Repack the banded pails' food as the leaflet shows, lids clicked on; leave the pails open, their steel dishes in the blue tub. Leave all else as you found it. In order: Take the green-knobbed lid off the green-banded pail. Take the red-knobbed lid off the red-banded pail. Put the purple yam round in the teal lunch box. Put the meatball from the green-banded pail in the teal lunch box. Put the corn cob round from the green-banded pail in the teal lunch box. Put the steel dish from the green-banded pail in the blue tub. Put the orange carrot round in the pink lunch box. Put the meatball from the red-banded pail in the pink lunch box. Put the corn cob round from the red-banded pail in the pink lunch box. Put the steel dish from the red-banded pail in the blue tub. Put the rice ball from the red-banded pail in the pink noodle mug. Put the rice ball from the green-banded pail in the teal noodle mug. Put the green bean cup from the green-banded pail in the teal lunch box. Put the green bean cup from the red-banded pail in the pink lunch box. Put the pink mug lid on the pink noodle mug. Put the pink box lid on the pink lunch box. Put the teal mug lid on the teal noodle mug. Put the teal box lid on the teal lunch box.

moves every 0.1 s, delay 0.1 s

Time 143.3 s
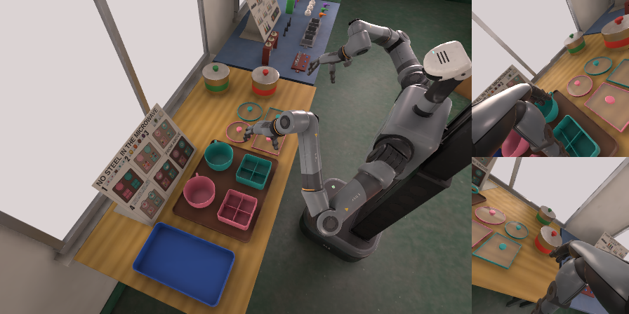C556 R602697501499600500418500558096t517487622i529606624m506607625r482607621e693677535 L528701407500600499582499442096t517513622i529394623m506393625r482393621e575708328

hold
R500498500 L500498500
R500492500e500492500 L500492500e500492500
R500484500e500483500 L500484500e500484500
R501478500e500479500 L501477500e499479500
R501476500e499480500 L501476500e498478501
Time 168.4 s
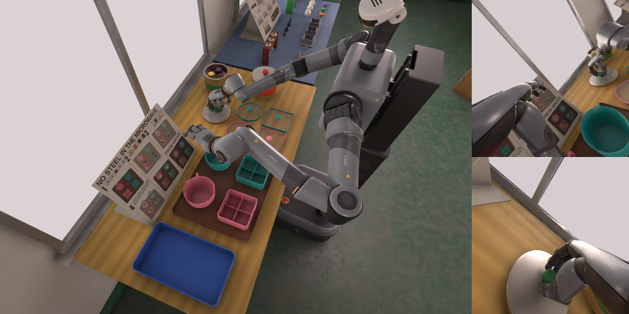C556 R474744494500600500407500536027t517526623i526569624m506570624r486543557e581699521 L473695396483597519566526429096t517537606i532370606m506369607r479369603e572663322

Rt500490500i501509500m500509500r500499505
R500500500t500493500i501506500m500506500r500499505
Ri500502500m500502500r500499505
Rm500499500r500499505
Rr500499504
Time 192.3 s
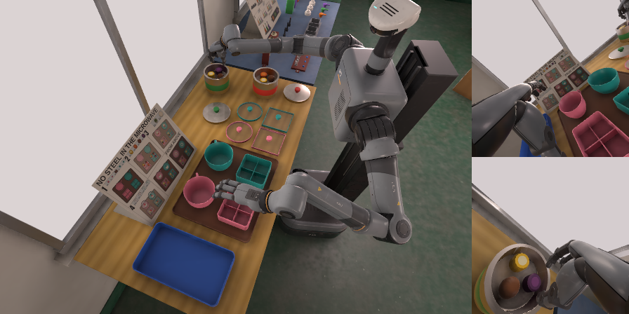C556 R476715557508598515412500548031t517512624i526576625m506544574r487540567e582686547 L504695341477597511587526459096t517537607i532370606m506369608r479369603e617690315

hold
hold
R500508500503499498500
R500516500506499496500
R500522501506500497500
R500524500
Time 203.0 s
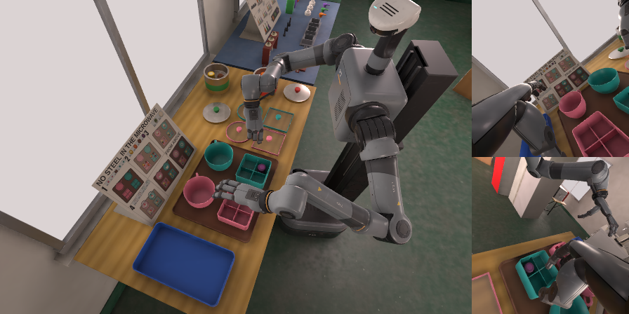C556 R521710420499600499509499400023t517519623i526573625m506543574r487540566e559692520 L504695341477597511587526459096t517537607i532370606m506369608r479369603e617690315

R483500551500512499500
R483500551500512499500
R483500552500511499500
R482500552500511499500
R482500551500512498500
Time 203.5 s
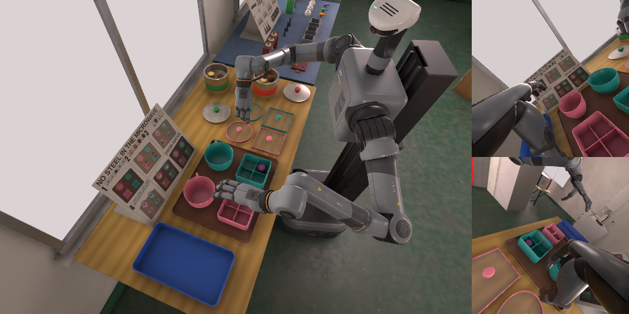C556 R510710452501600498485498401023t517519623i526573625m506544575r487540567e571691536 L504695341477597511587526459096t517537607i532370606m506369608r479369603e617690315

R482500551500512498500
R482500551500511499500
R483500551500511499500
R483499552500512499500
R482500552501512499500
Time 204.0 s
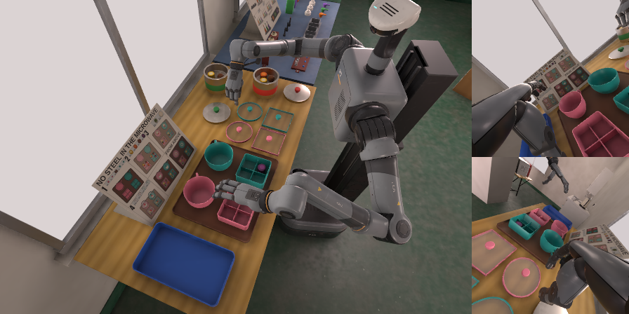C556 R500710480503600496463497407023t517519623i526573625m506544575r487540567e581687546 L504695341477597511587526459096t517537607i532370606m506369608r479369603e617690315

R482500551501512499500
R482500551500512499500
R482499552500511499500
R483499552500511499500
R483499551500512499500
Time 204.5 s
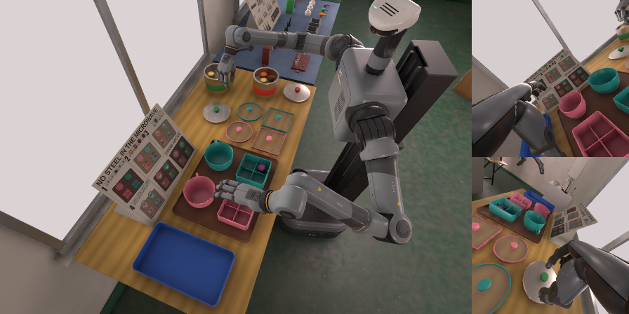C556 R490710509504600495443498418023t517519623i526573625m506544575r487540567e584683550 L504695341477597511587526459096t517537607i532370606m506369608r479369603e617690315

R482500551500512499500
R482499551501511500500
R484501547501511500500
R486503540501510500500
R491510527500506500500
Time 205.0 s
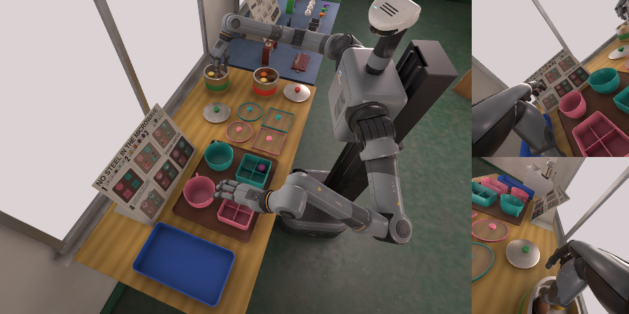C556 R481710537505600493427499432023t517519623i526573625m506544575r487540567e581679550 L504695341477597511587526459096t517537607i532370606m506369608r479369603e617690315

R495516514500503500500
R498513505
R499507501
R500503500
hold
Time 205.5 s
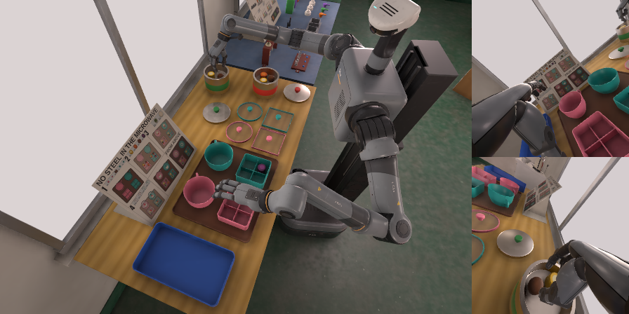C556 R478716545505600493423500437023t517519623i526573625m506544575r487540567e578679548 L504695341477597511587526459096t517537607i532370606m506369608r479369603e617690315

hold
hold
R501510500500501500500t500496501i500504500
R501520500501501499500
R501523500t500497500
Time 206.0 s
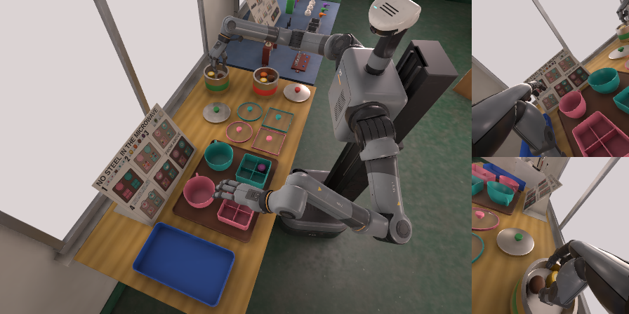C556 R478720545505600493422500437025t516517624i526575625m506544575r487540567e579680548 L504695341477597511587526459096t517537607i532370606m506369608r479369603e617690315

R500522500500500500500
R500518500
R501512500
R501506500
hold
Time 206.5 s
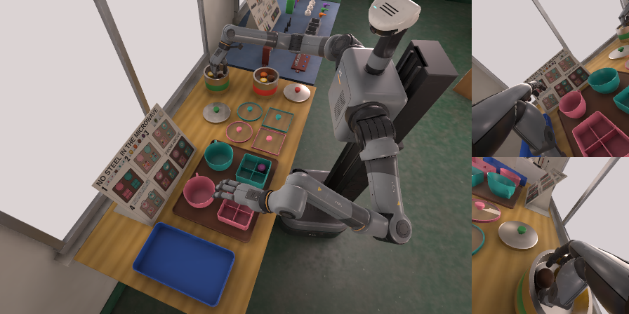C556 R478729545506600494422500437028t516516623i526577625m506544575r487540567e579684547 L504695341477597511587526459096t517537607i532370606m506369608r479369603e617690315

R500500500t501500500
hold
hold
hold
Rt500505501i499494500
